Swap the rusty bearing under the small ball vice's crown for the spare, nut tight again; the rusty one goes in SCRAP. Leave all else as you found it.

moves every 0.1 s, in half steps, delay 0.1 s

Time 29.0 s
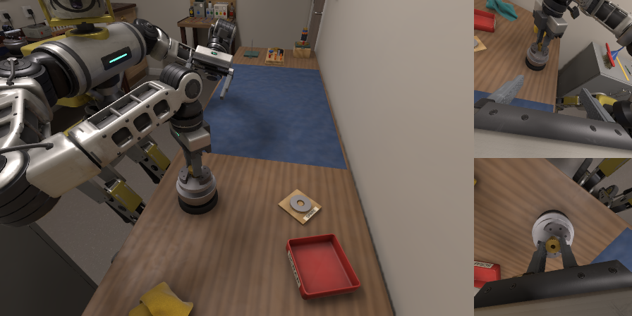C540 R475596355500600500443500582027e425557305 L475570410472556422404480521110e475587505

hold
hold
R500500500502508499500
R500500500502550499500
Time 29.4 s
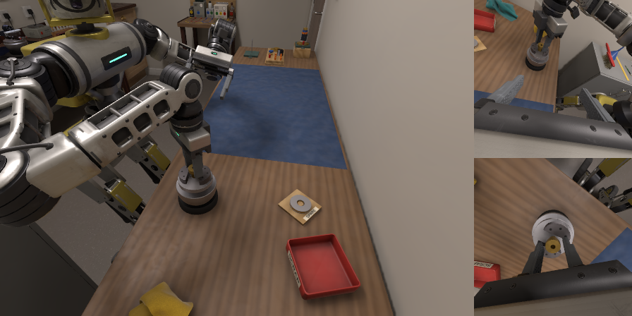C540 R475596355500600500445500583038e425557305 L475570410472556422404480521110e475587505

R500500500500594500500e499492498
R500500500500616500500
R502498499500620500500
R500500500501620502500
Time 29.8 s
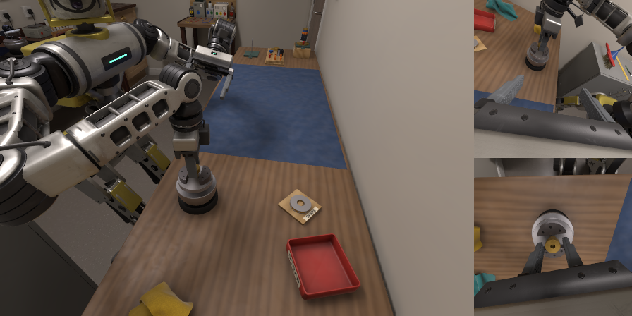C540 R475596355501600500507500600038e425556305 L475570410472556422404480521110e475587505

R500500500501622502500
R500500500500622500500
R500500500500620500500
R500500500500620500500
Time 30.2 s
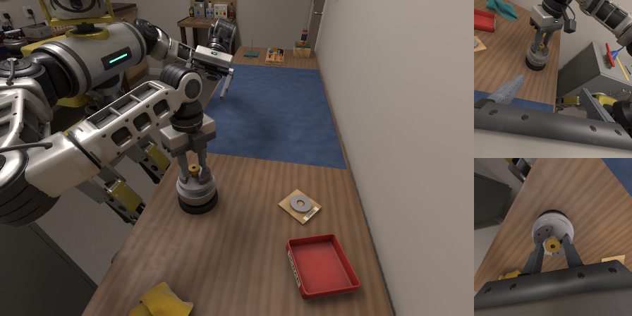C540 R475596355500600500588500548038e425557305 L475570410472556422404480521110e475587505

R500500500500622500500
R500500500500622500500
R500500500500620500500
R500500500500620500500
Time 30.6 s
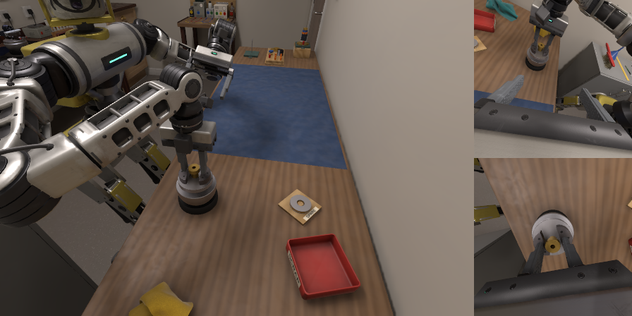C540 R475596355500600500593500462038e426558305 L475570410472556422404480521110e475587505

R500500500500622500500e500498500
R500500500500622500500
R500500500500620500500
R500502500500620500500
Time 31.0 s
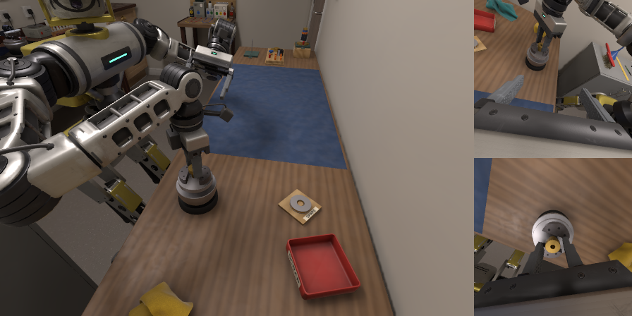C540 R475596355500600500529500404038e426558305 L475570410472556422404480521110e475587505

R500500500500622500500
R500500500500622500500e499496498
R500500500500620500500
R500500500500620500500
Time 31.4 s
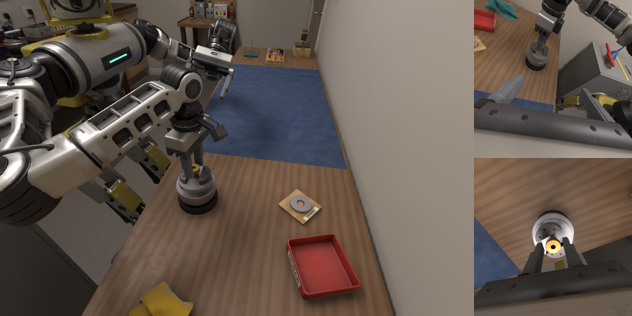C540 R475596355500600500444500417038e426557305 L475570410472556422404480521110e476587505

R500500500500622500500
R500500500500622500500
R500500500500620500500
R500500500500620500500
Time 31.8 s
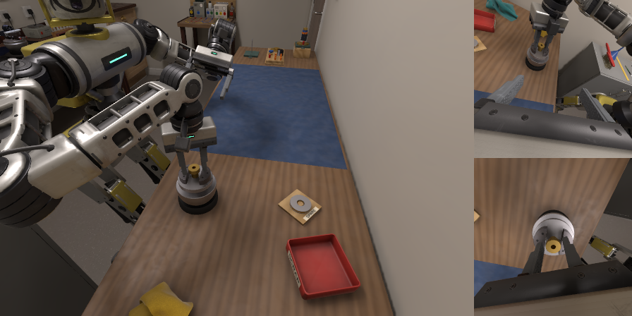C540 R475596355500600500402500481038e426558305 L475570410472556422404480521110e476587505

R500500500500614500463
R500500500500572500500
R500500500500526500500
hold
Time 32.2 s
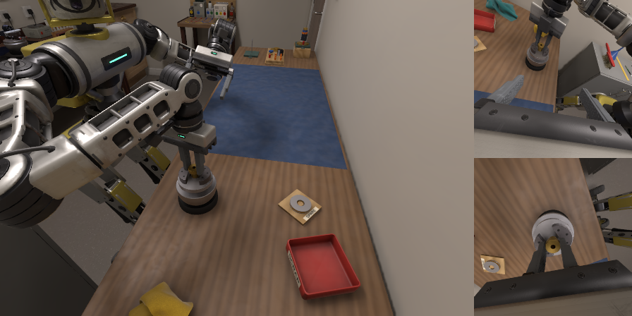C540 R475596355500600500410500544027e426559305 L475570410472556422404480521110e476587505

R500500500500492500500
R500500500500452500500
R500500500500406500500
R500500500500384500500e500494500
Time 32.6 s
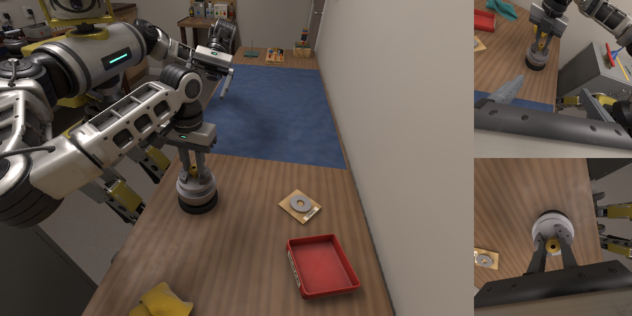C540 R475596355500600500401500511027e426559305 L475570410472556422404480521110e476587505

R500500500500380500500
R500500500500378500500
R500500500500378500500
R500500500500378500500
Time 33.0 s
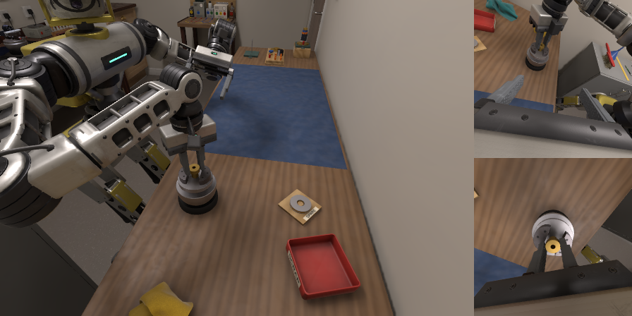C540 R475596355500600500429500430027e425558305 L475570410472556422404480521110e475587505

R500500500500378500500
R500500500500380500500
R500500500500380500500
R500500500500378500500e499492498
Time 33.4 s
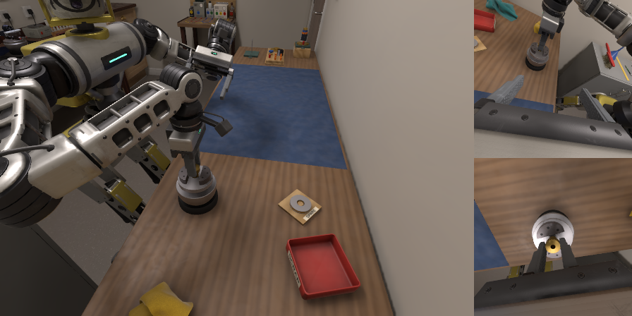C540 R475596355500600500509500400027e426558305 L475570410472556422404480521110e475587505

R500500500500378500500
R500500500500378500500
R500500500500378500500
R500500500500380500500
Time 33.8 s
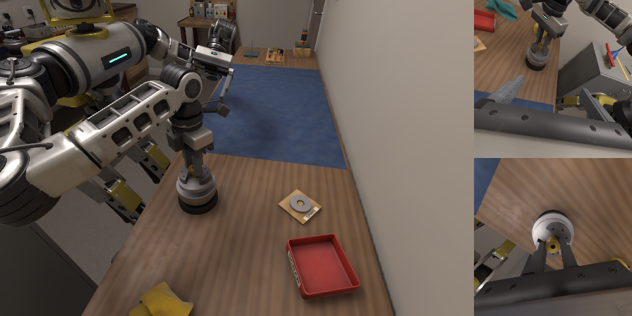C540 R475596355500600500577500436027e425557305 L475570410472556422404480521110e475587505

R500500500500380500500
R500500500500378500500
R500500500500378500500
R500500500500378500500
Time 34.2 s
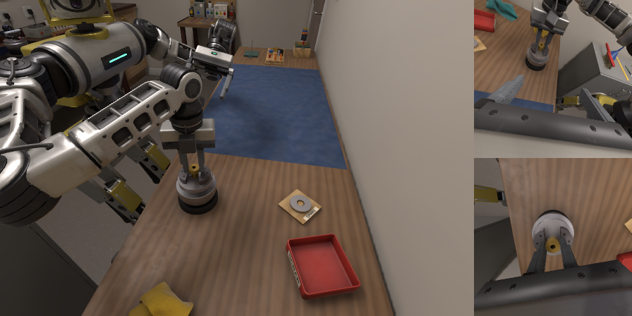C540 R475596355500600500598500519027e425557305 L475570410472556422404480521110e475587505

R500500500500378500500
R500500500500380500500
R500500500500380500500
R500500500500378500500e499492498
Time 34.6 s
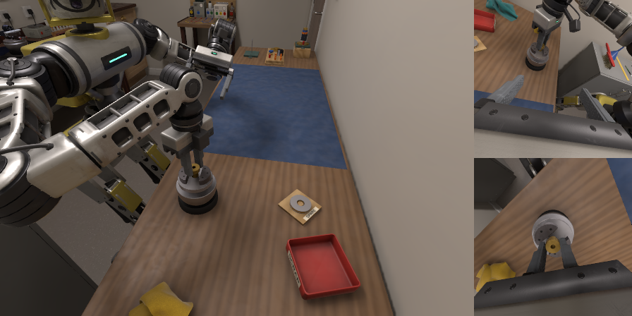C540 R475596355500600500537500593027e426557305 L475570410472556422404480521110e475587505

R500500500500378500500
R500500500500378500500
R500500500500386500500
R500500500500428500500
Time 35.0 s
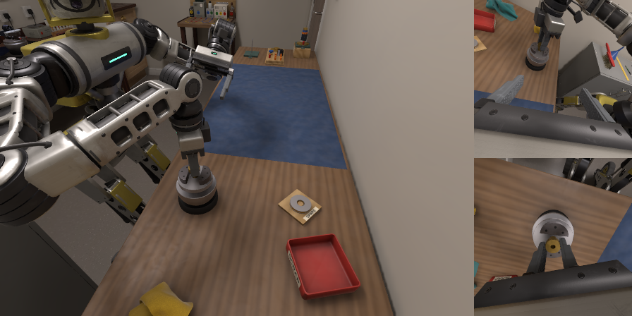C540 R475596355500600500453500588027e425556305 L475570410472556422404480521110e475587505

hold
R500500500500496500500
hold
hold
R500500500500500500511
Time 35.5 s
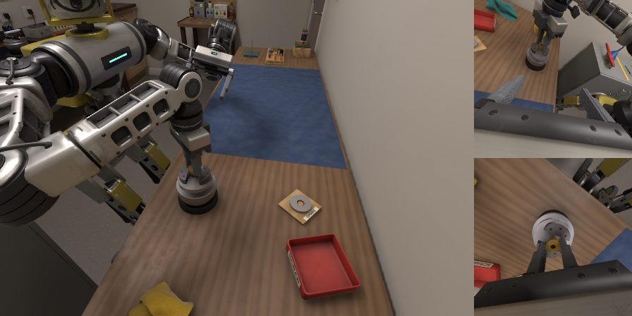C540 R475595355500600500443500582027e425557305 L475570410472556422404480521110e475587505

hold
hold
hold
R500500500500508500500
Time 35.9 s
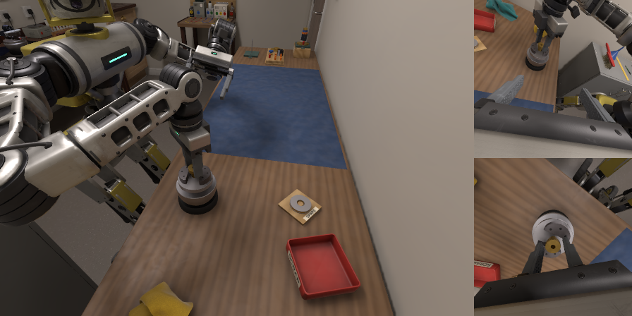C540 R475596355500600500443500582038e425557305 L475570410472556422404480521110e475587505

R500500500500550500500
R500500500500594500500
R501500502500616500500
R501500502502620499500
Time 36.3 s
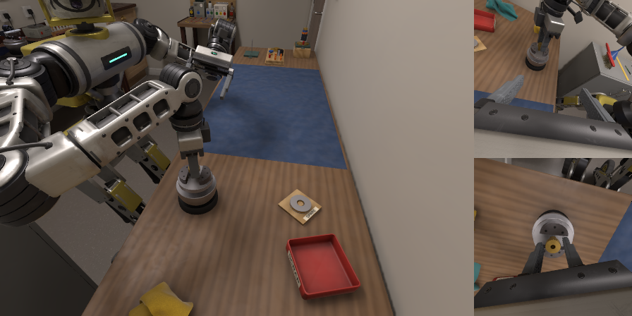C540 R475596355500600500496500600038e426557305 L475570410472556422404480521110e475587505

R500500500502622499500
R499500498500622500500e500496500
R500500500501622502500
R500500500501620502500
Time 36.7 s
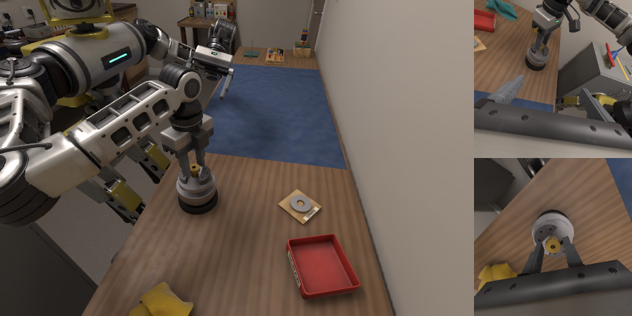C540 R475595355500600500575500566038e425557305 L475570410472556422404480521110e475587505

R500500500500620500500
R500500500500622500500
R500500500500622500500
R500500500500620500500
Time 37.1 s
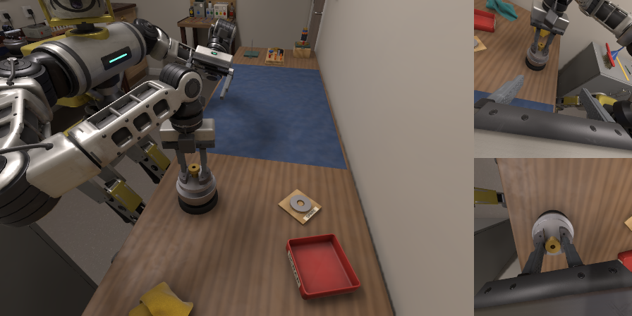C540 R475595355500600500599500483038e425557305 L475570410472556422404480521110e475587505

R500500500500620500500e500498500
R500500500500622500500
R500500500500622500500
R500500500500620500500
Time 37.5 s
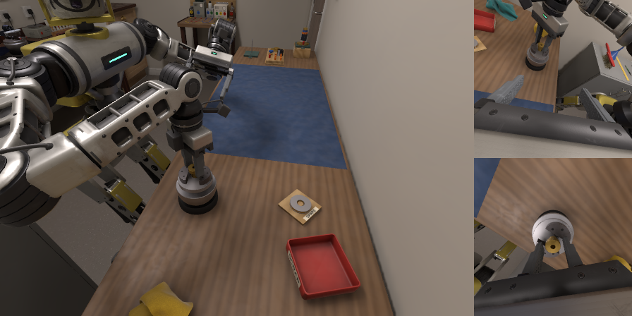C540 R475595355500600500558500419038e425557305 L475570410472556422404480521110e475587505

R500500500500620500500
R500500500500622500500e499496498
R500500500500622500500
R500500500500622500500
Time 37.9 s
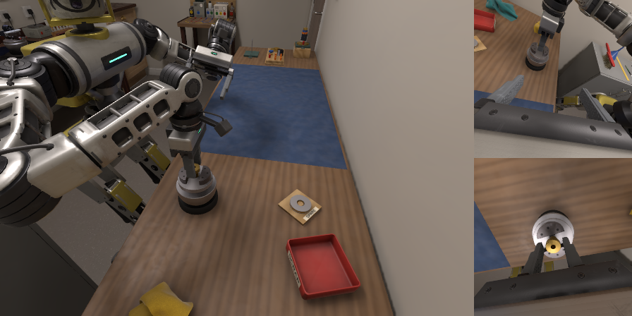C540 R475595355500600500463500407038e426557305 L475570410472556422404480521110e475587505

R500500500500620500500
R500500500500620500500
R500500500500622500500
R500500500500622500500
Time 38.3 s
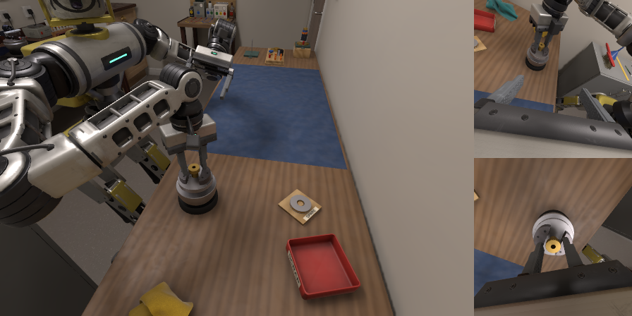C540 R475595355500600500409500459038e426558305 L475570410472556422404480521110e475587505

R500500500502622499500
R500500500502612499462e496496498
R500500500501572502500
hold
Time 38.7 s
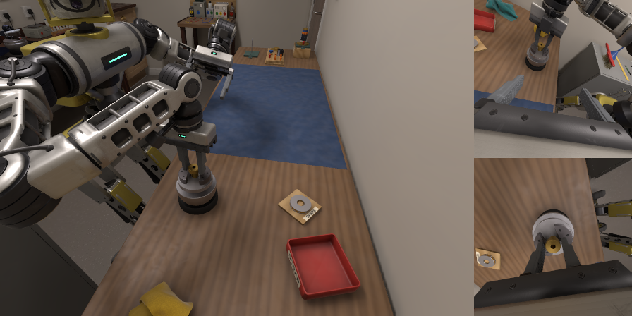C540 R475596355501600500408501540027e425558305 L475570410472556422404480521110e475587505

hold
R500500500500492500500
R500500500500450500500
R500498500500406500500
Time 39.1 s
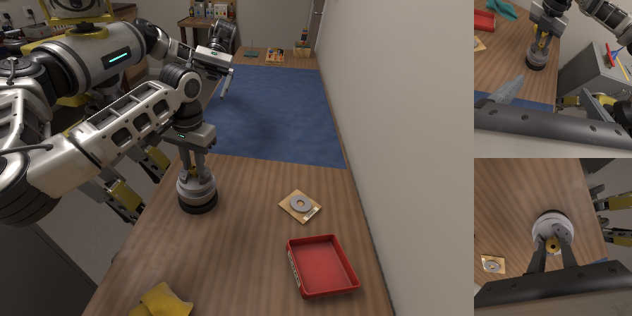C540 R475595355500600500405500531027e425558305 L475570410472556422404480521110e475587505

R500498500500384500500
R500498500500380500500
R500498500500378500500
R500498500500378500500
